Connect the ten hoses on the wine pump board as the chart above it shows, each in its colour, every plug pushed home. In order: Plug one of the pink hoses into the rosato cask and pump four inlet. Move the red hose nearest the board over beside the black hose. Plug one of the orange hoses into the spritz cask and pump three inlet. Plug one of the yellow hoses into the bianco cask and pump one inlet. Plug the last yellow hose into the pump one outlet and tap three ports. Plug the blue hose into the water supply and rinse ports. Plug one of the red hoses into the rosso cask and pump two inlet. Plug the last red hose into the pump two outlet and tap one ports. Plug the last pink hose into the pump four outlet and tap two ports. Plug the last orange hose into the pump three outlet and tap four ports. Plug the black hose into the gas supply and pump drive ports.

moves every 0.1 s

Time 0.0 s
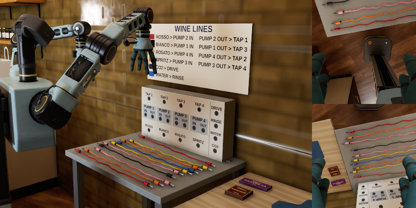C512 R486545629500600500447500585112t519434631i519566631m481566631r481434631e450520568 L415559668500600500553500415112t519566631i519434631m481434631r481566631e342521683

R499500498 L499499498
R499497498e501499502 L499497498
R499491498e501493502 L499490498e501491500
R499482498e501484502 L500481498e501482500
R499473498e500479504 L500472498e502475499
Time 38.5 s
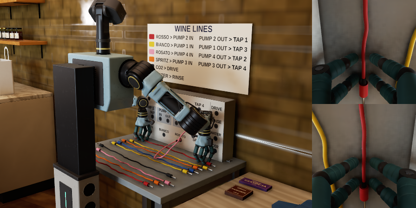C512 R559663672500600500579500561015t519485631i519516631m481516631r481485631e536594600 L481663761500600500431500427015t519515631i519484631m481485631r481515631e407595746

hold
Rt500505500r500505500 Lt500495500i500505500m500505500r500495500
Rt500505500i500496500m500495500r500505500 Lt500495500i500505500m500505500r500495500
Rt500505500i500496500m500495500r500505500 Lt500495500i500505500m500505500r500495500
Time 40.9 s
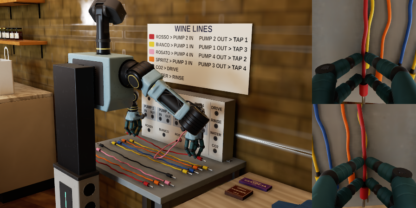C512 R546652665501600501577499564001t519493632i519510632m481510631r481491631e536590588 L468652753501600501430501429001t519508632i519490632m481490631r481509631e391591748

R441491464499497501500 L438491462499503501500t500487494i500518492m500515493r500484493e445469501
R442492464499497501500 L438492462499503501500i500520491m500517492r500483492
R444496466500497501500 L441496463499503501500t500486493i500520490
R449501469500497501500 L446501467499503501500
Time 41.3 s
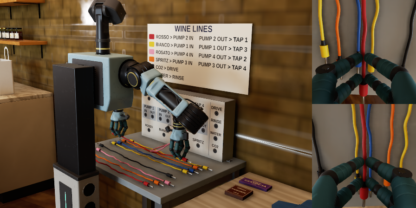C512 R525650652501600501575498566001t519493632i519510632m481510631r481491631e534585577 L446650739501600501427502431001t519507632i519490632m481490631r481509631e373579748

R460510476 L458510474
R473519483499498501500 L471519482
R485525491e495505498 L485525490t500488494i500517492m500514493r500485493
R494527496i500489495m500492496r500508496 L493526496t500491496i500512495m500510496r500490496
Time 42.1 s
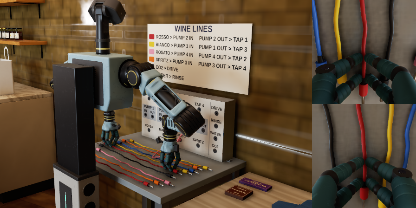C512 R516662647500600500573500568001t519493632i519510632m481510631r481491631e530587574 L436662733500600500426500432001t519508632i519491632m481490631r481509631e367577746

Rm500492497r500508497 Lt500491496i500511495m500509496r500491496
Lt500492497i500511496m500508497r500492497
hold
hold
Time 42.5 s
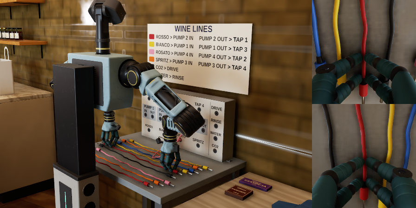C512 R517662647500600500573500568001t519493632i519510632m481510631r481491631e530587574 L436663733500600500426500432001t519508632i519490632m481490631r481509631e367577746

hold
hold
L500500500
hold
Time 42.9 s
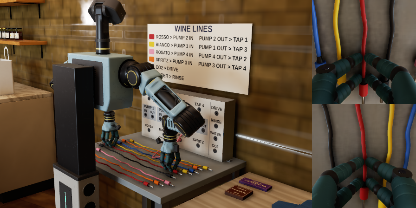C512 R517662647500600500573500568001t519493632i519510632m481510631r481491631e530587574 L436663733500600500426500432001t519508632i519490632m481490631r481509631e367577746

hold
L500499500
hold
hold
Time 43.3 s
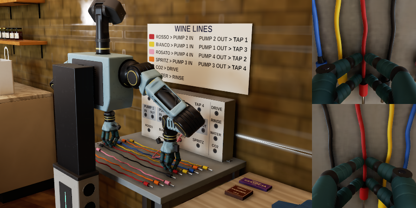C512 R517662647500600500573500568001t519493632i519510632m481510631r481491631e530587574 L437663733500600500426500432001t519508632i519490632m481490631r481509631e367577746

hold
hold
R499498499t500507497i500490496m500493497r500507497 L499498499t500493497i500509496m500507497r500493497
R499494499t500501498i500496497m500498498r500501498 L499494499t500499498i500503497m500502498r500498498
R499483499t500494499i500503499m500503500r500495500 L499483499t500505499i500497499m500497500r500504500
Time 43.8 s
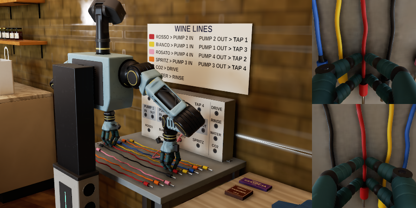C512 R516661647500600500573500568002t519492632i519510632m481511631r481490631e530587574 L437661733501600500426500432002t519508632i519490632m481489631r481510631e367577746

R500471499t500492499i500506499m500505500r500494500 L500470499t500508499i500494499m500495500r500506500
R504458499t500492499i500506499m500505500r500494500 L501458502t500508499m500495500r500507500
R510452499t500496500i500504500 L503452508500501500500t500504500r500504500
R525456500r500498500 L509456519500502501500m500499500
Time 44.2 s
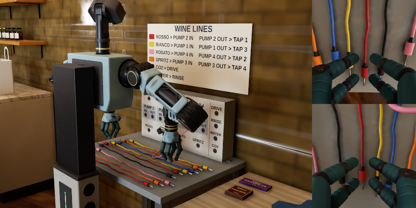C512 R518648647500600501573499568015t519484631i519515631m481515631r481484631e533582572 L437648735501600500426501433015t519516631i519485631m481484631r481516631e366570748

R540466501 L515466531500503501500
R553478501 L521478541500503501500
R559488502 L523488546500503500500
R559500501 L523500545500503500500
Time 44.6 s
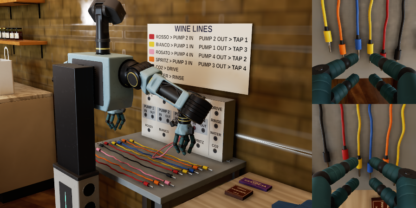C512 R535641647500600500573500568015t519484631i519516631m481516631r481484631e536575571 L444641748500600500424500435016t519516631i519484631m481485631r481516631e368570750

R554511501 L520511542500503500500
R544520500 L516520533501503500500
R532524500 L511524525
R519519499 L506519514
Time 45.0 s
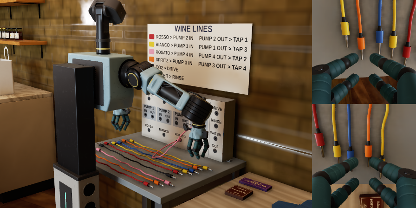C512 R550647648499600500573501568015t519484631i519516631m481516631r481484631e537576573 L449647759499600499422499437016t519516631i519484631m481485631r481516631e374577751

L502511507
hold
hold
hold
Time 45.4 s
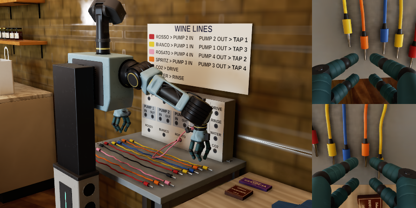C512 R551649648500600500573500568015t519484631i519516631m481516631r481484631e537577574 L450649760500600500422500437016t519516631i519484631m481485631r481516631e375578750

L500500499
R497501503 L503502496
R492503510 L507504490500498500500
R486506517 L512508484500497500500
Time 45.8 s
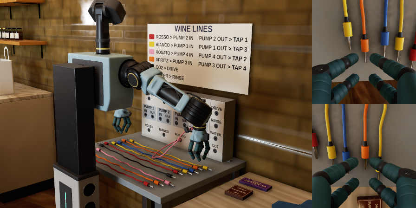C512 R550650649500600500573500568015t519484631i519516631m481516631r481484631e537578575 L451650759500600500423500437016t519516631i519484631m481485631r481516631e376579750

R481509523 L516511478500495500500
R479511524 L518514476500495499500
R480513522 L519514476500496499500
R484516517 L517515479
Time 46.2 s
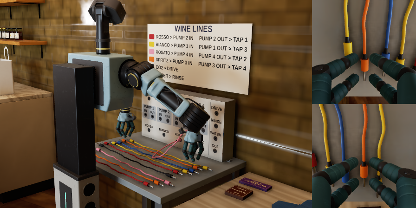C512 R544654657500600500573500568015t519484631i519516631m481516631r481484631e536586581 L457655751500600500426500433016t519516631i519484631m481485631r481516631e381586748

R488519512 L515516482
R492520507 L511517486
R495519504500500500500 L507517491
R497517501 L503515495
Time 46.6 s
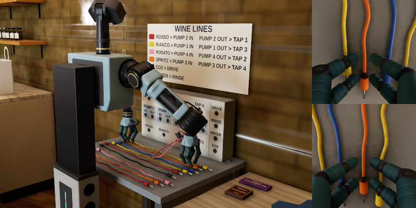C512 R541660660500600500573500568015t519484631i519516631m481516631r481484631e534590585 L461660747500600500426500433016t519516631i519484631m481485631r481516631e385591746

R498514500 L500513498
R499509499 L499509499
hold
hold
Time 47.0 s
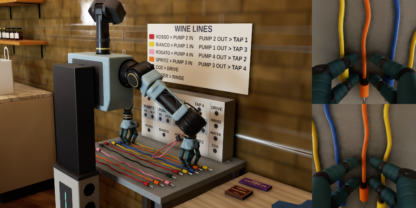C512 R541663660500600500573500568015t519484631i519516631m481516631r481484631e533592585 L461663747500600500426500433015t519516631i519484631m481485631r481516631e386592745

hold
R500501500t500505500i500495500m500496500r500505500 Lt500495500i500505500m500505500r500495500
hold
Rt500505500i500495500m500496500 Lt500495500i500505500
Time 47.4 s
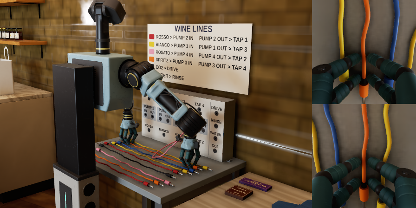C512 R541663660500600500573500568008t519488631i519512631m481513631r481488631e533592585 L461663747500600500426500433008t519512631i519488631m481488631r481512631e386592745

Rt500505500i500495500m500496500r500505500 Lt500495500i500505500m500505500r500495500
Rt500505500i500495500m500496500r500505500 Lt500495500i500505500m500505500r500495500
Rt500505500i500495500m500496500r500505500 Lt500495500i500505500m500501500r500499500
Rt500506500i500494500m500501500r500499500 Lt500494500i500506500m500500499
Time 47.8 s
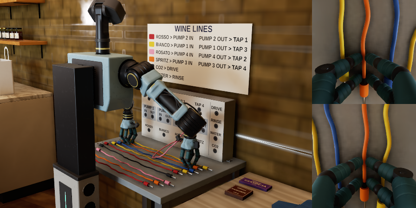C512 R541663660500600500573500568003t519491632i519510632m481511632r481490632e533592586 L461663747500600500426500433002t519509632i519490632m481489632r481511632e386592745

Rt500507499i500493499 Lt500493499i500507499r500500499
Rt500508499i500492499 Lt500494499i500505499
Rt500507497i500491496m500492498r500509497 Lt500493496i500510495m500508497r500492497
Rt500511494i500484492m500486494r500515494 Lt500489494i500516492m500514494r500485494
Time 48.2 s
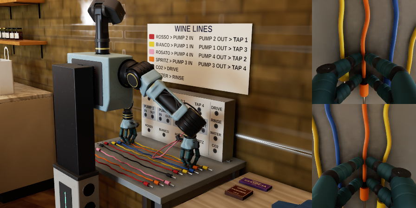C512 R541663660500600500573500568002t519492633i519510633m481511631r481490631e534592586 L461663747501600500426500433002t519508633i519490633m481490631r481510631e386592746

Rt500515492i500479489m500481492r500520491 Lt500486492i500520489m500518492r500482492
Lt500486493i500520490
hold
hold
hold
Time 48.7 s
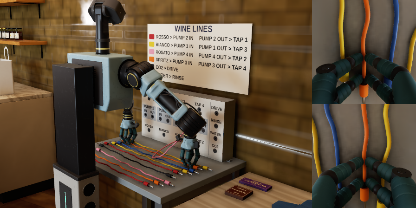C512 R541663660500600500573500568001t519492632i519509632m481510631r481492631e533592586 L461663747500600500426500433001t519508632i519491632m481491631r481509631e386592745

R500495499 L500494499
R499487499 L499486498
R494476495 L495475494499499500500t500487495i500517492m500515494r500485494e494489507
R486468488499500501500t500512495i500484493m500487495r500513495 L487468487499499501500t500491496i500512495m500510496r500490496
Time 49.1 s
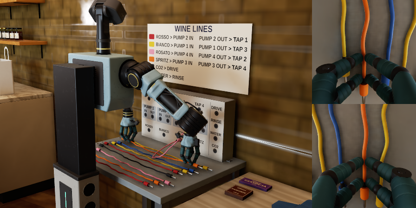C512 R541660660500600500573500568001t519492632i519509632m481510631r481492631e534591585 L461659746500600500426500433001t519508632i519491632m481491631r481509631e385591746

R472468476498500502500t500511495i500486494m500488495r500512495 L474468476498500502500i500511495r500491496
R461470466497500504500t500512495i500484493m500487494r500513494e503475474 L462470465497500504500t500490495i500513494m500511495r500489495
R454473459496500504500t500513494i500483492m500485493r500515493 L454473458496500505500t500489495i500515493m500513494r500487494
R453474458495499505500t500514493i500481491m500483492r500517492 L454474456496502505500t500488495i500517493m500514494r500486494
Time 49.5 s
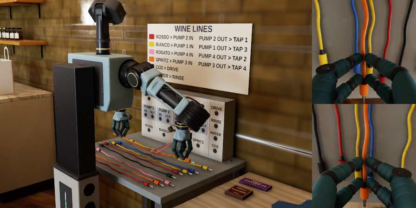C512 R528648649497600497573504568001t519492632i519509632m481510631r481492631e535583576 L449648735497600497426496432001t519508632i519491632m481491631r481509631e377584748

R459473468496494504500t500515493i500480490m500482492r500518491 L466473458497507504500t500487494i500518491m500516493r500484493
R469471482497487503500t500514494i500481491m500483493r500517492 L483471462498514503500t500486493i500520490m500517492r500483492
R484473500498481502500t500510496i500487495m500490496r500510496 L504473472499520502500
R497476513500477500500i500488495 L520475481499523500500
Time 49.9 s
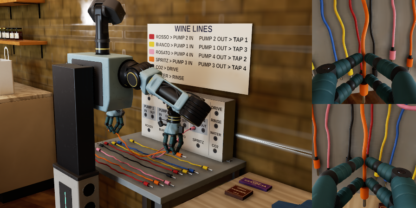C512 R519640643495600494565507576001t519492633i519509632m481510632r481492632e536577572 L443640724494600496419493442001t519508632i519491632m481491631r481509631e373580748

R506479520501476499500 L529479488500524499500
R509481523502475499500 L532480491500524498500
R510483522504476498500 L532481491501524498500
R510485521505476498500 L532482490501524498500e542510506
